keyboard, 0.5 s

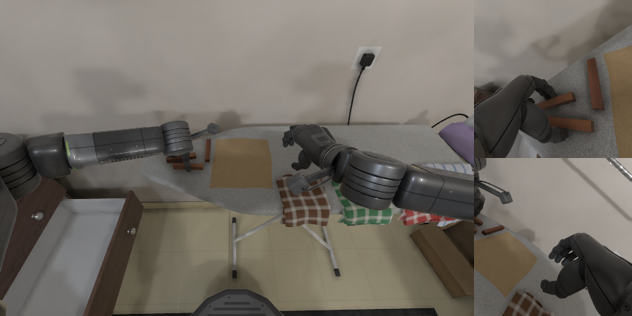R 135 387 346, -11 90 41, -24 -43 87, 42, tips 15 18 125, 21 75 126, 4 75 126, -13 76 122, -27 77 109. L -180 541 455, 0 100 0, 48 0 -88, 63, tips 15 -6 125, 23 -81 125, 6 -86 126, -10 -40 66, -22 -39 60. Base. Head 0 49. Camera 1439, 0 76 65, 100 0 0

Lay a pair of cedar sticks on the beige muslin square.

R> x1 L> x13 thumb 0 -4 0 index 0 7 0 middle 0 7 0
